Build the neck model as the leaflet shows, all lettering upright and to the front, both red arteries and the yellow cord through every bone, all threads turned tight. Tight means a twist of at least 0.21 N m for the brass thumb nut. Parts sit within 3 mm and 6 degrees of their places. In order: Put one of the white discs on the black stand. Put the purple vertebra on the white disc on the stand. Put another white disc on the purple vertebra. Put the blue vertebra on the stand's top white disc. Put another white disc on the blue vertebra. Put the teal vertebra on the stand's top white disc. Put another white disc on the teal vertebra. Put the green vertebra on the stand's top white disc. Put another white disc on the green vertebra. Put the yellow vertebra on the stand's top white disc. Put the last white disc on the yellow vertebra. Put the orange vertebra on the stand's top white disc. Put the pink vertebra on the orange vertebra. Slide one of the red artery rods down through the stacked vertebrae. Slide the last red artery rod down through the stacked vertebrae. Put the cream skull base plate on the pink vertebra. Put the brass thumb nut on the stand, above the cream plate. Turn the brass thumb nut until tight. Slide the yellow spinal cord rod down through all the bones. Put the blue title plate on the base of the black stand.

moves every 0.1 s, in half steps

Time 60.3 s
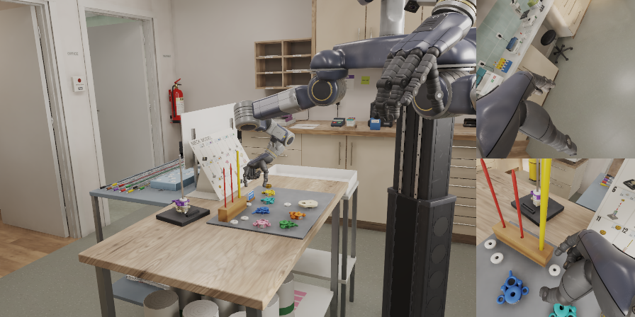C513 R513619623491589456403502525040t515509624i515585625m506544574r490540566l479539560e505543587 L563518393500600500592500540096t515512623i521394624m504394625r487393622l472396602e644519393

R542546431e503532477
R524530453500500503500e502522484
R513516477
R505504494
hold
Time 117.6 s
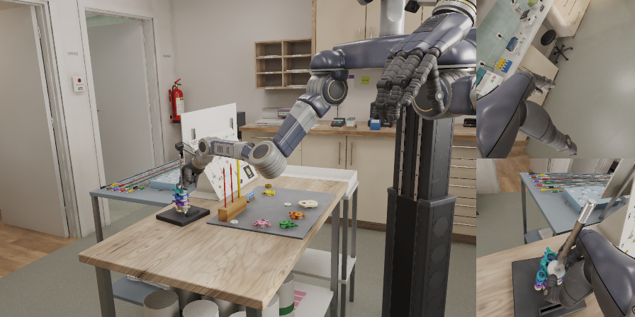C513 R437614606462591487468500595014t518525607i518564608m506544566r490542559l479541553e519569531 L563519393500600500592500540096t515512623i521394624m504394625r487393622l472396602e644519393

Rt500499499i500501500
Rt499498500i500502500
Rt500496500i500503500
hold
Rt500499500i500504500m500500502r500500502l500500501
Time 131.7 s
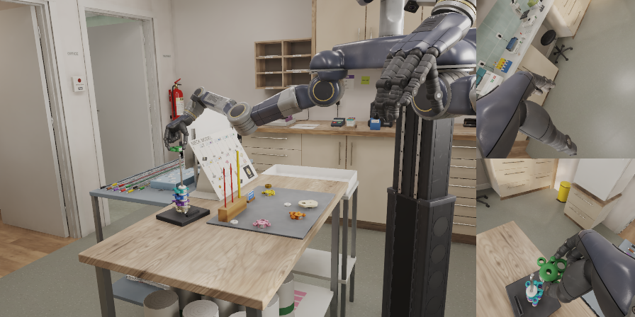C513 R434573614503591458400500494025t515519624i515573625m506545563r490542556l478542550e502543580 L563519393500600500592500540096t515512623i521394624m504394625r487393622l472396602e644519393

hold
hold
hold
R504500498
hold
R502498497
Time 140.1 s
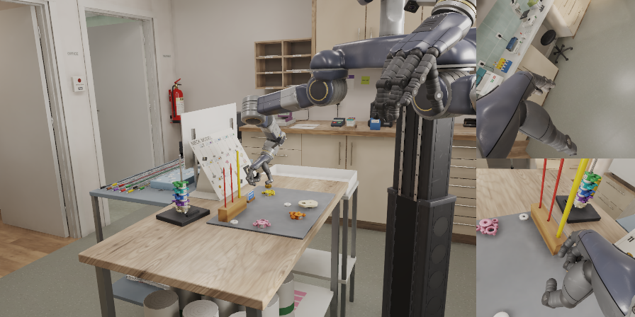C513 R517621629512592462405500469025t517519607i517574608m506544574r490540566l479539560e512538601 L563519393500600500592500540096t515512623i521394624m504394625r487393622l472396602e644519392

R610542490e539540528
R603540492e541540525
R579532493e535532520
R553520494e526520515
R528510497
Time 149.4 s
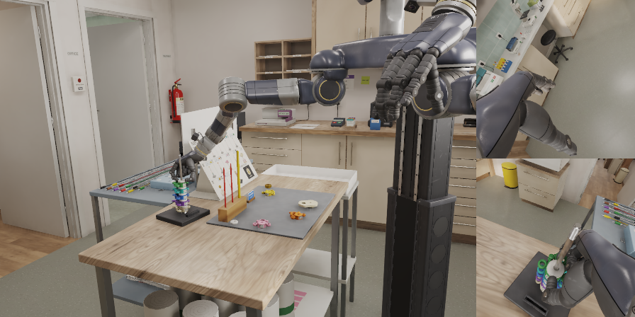C513 R438607606483592463410501543019t518523606i517569608m506544566r490542559l479541553e494521555 L563519393500600500592500540096t515512623i521394624m504394625r487393622l472396602e644519393

Rm500500506r500498506
R503496502m500500505l500500503
R507486508m500500504l500500502
R510476516r500500502
R515468530l500500501
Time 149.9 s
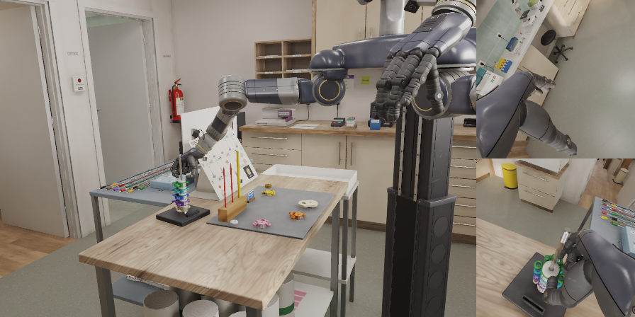C513 R439603608483592464410500543019t517523606i517571608m506543574r490540565l478540558e494519556 L563519393500600500592500540096t515512623i521394624m504394625r487393622l472396602e644519393

R521466542l501500501
R520474536
R515484527e502488517
R509490515l500499501
hold
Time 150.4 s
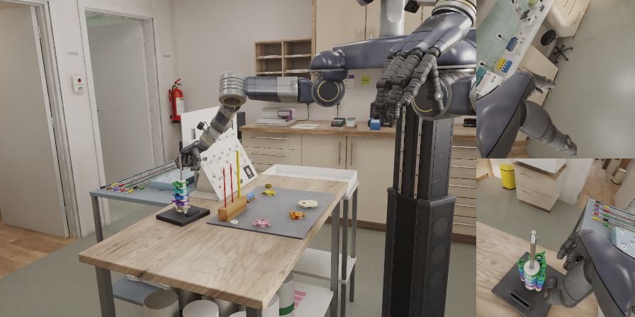C513 R443598616483591463410500544019t517523606i517571608m506543574r490541566l479539559e494516561 L563518393500600500592500540096t515512623i521394624m504394625r487393622l472396602e644519393

hold
hold
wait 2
Rt500500501i500501502
Rt501495508i499508510
Rt502483516i498521516
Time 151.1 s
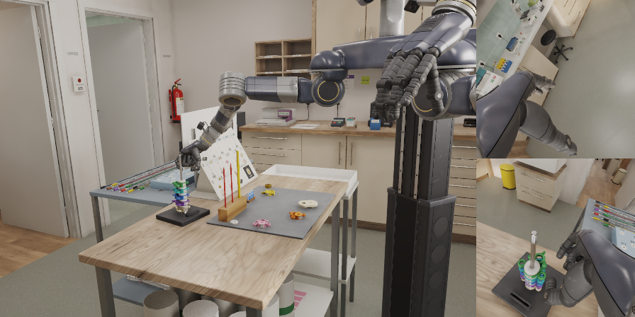C513 R443598615483592463410500543025t518520611i516576615m506543574r490541566l479539560e494516561 L563519393500600500592500540096t515512623i521394624m504394625r487393622l472396602e644519393

Rt500472516i499527513
Rt499471508i500521505
Rt498482501
Rt497492499i500506499
Rt498497499
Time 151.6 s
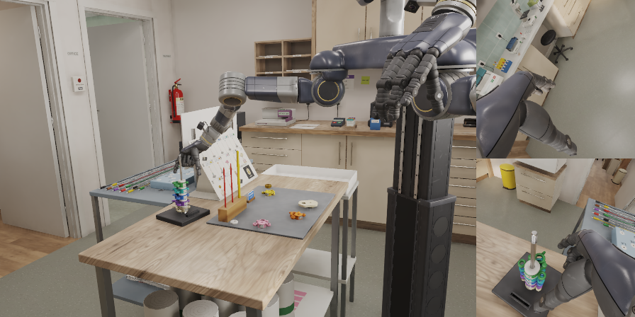C513 R443598615483592463410500543070t516489623i515604624m506543574r490541566l479539560e494516561 L563519393500600500592500540096t515512623i521394624m504394625r487393622l472396602e644519392

hold
hold
hold
R521506512500502500500t500510502i500494502
R545512523500504500500t500515502i500489502
R573520537500506500500t500514501i500489501e502510527
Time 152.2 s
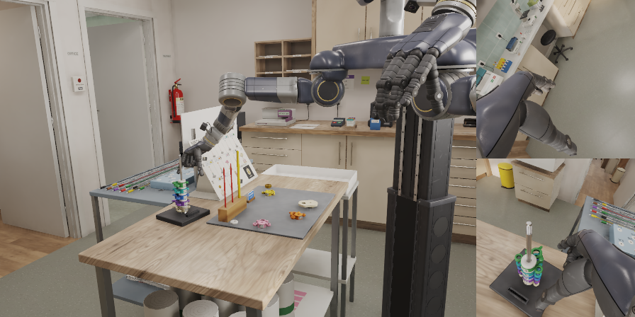C513 R447600618482592464411501545062t515495624i515600626m506543574r490541566l479539560e494517562 L563519393500600500592500540096t515512623i521394624m504394625r487393622l472396602e644519392

R592526547500510500500i500489500e503512538
R606530553499512502500i500490500e507516546
R610534554499516502500i500496500e509520550
R609532553500520500500t500501498i500496500e512524550
R609530553500522500500t500498500e517526556
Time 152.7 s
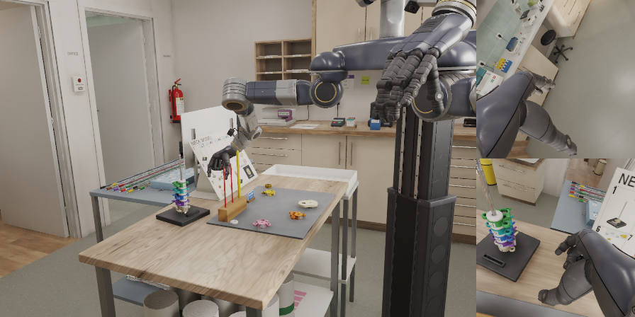C513 R475608632477591466418500557046t515504625i515587626m506543574r490541566l479539560e496522575 L563519393500600500592500540096t515512623i521394624m504394625r487393622l472396602e644519392

R610532554500528500500t500504501i500492500m500500499r500500499l500501499e519526556
R610534554499532502500t500501500i500501500m500500501r500500501l500501500e522526556
R609532553499536502500t500505500i500497500m500500499r499500500e527526557
R612532552500540500500t500498499i500503500m500500501r500500501l500500501e529526554
R610532551500546500500t500502500e532528550
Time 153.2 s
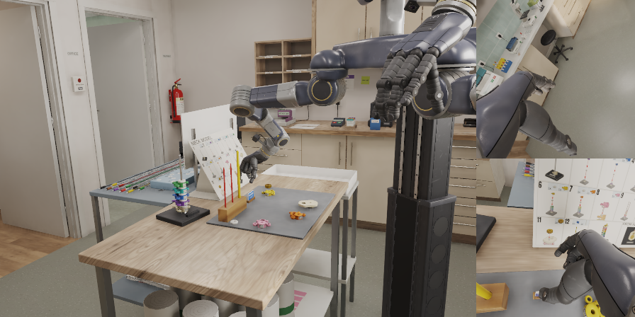C513 R504617647467591475440500580041t515507625i515583626m506543574r490541566l478540559e503529591 L563518393500600500592500540096t515512623i521394624m504394625r487393622l472396602e644519393

R608532550500550500500t500502500i500497500m500501500r500500499l501500500e534524550
R607530549500550500500t500502500i500501500m500501500r500499500e536518548
R597528546500548500500t500502500i500498500m500500499e535516543
R575522534500538500500t500501500i500502500m500499500
R550514521500526500500
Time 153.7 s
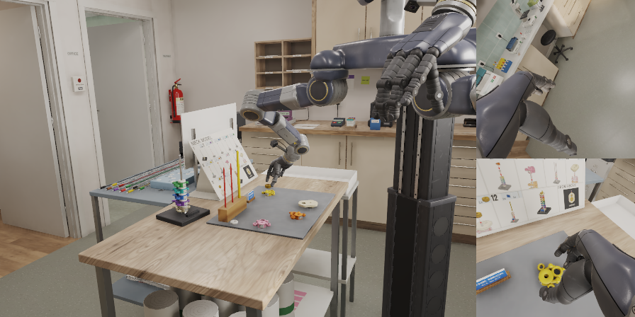C513 R530625660459591491479500598039t515509625i515583626m506544574r490540566l479540560e512535603 L563518393500600500592500540096t515512623i521394624m504394625r487393622l472396602e644519392

R526506513r500501500
R508502503500504500500
hold
hold
R502498501
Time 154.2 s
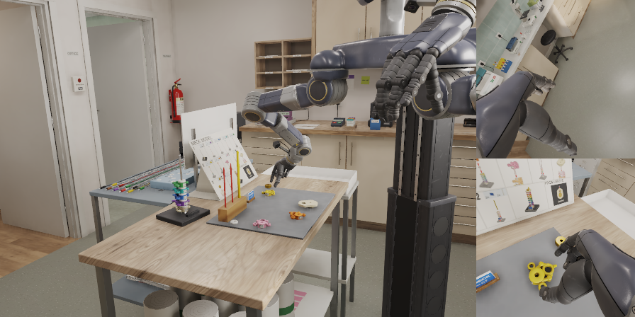C513 R533626661458591493485500599039t515509625i515584626m506543574r490540566l479540560e513536604 L563519393500600500592500540096t515512623i521394624m504394625r487393622l472396602e644519392

hold
hold
R502500501
hold
R502500501
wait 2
R491510498e494516488
R481524498e490532474
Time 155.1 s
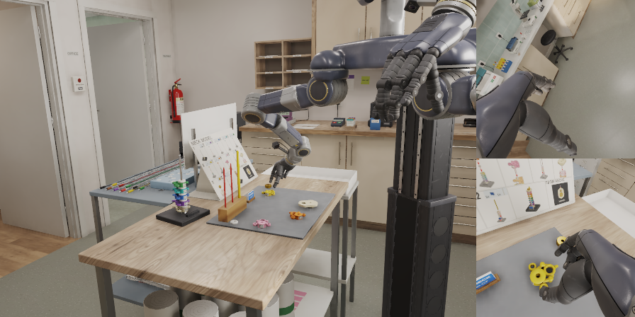C513 R532628661458591493485500599040t515509625i515584626m506543574r490540566l479540560e513537603 L563519393500600500592500540096t515512623i521394624m504394625r487393622l472396602e644519392

R477536497
R480540497
R487536497e501534483
R497528500e500536480
R502516501e501526486
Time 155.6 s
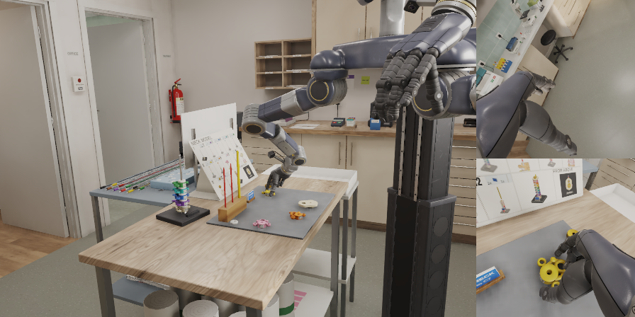C513 R528637661458591493485500599039t515509625i515584626m506543574r490540566l479540560e512546597 L563519393500600500592500540096t515512623i521394624m504394625r487393622l472396602e644519392

Re501510493
hold
hold
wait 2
R501500498
hold
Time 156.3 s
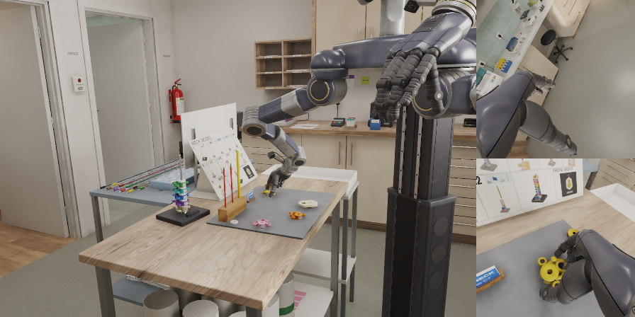C513 R528637661458591493485500599039t515509625i515584626m506543574r490540566l479540560e512548596 L563519393500600500592500540096t515512623i521394624m504394625r487393622l472396602e644519392

R503500500
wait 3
Rt500507500i500493500
Rt500511500i500489500
Ri500489500
Rt500510500i500488500
